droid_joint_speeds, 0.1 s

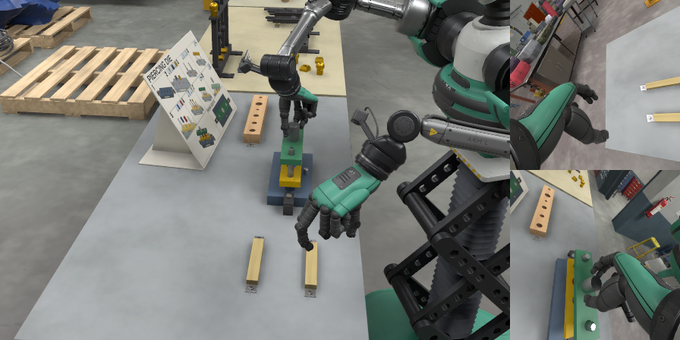R joints 113 16 -117 80 -63 109 9, 454 -116 165, 1 0 -100, -68 -74 -1, 44, tips 15 17 124, 24 76 125, 6 76 125, -10 40 66, -21 39 60. L joints 117 85 -107 112 69 -65 43, 499 397 214, 0 0 -100, -98 -20 0, 67, tips 15 -6 124, 24 -88 126, 7 -87 126, -10 -41 66, -21 -39 60. Torso joints 275. Base. Camera 733 1115 782, -13 -85 -51, -99 14 0

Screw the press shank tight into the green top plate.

[0.21, 0.13, -0.01, 0.82, -0.91, -0.23, -1.26, 0.53, 0.000, 0.000, 0.000, 0.000, 0.000, 0.000, 0.000, 0.000, 0.000, 0.000, 0.000, 0.000, 0.000, 0.000, 0.000, 0.00, 0.01, 0.00, 0.00, 0.00, 0.00, -0.01, 0.31, 0.000, 0.000, 0.000, 0.000, 0.000, 0.000, 0.000, 0.000, 0.000, 0.000, 0.000, 0.000, 0.000, 0.000, 0.000, -0.001, 0.000, 0.000, 0.00]
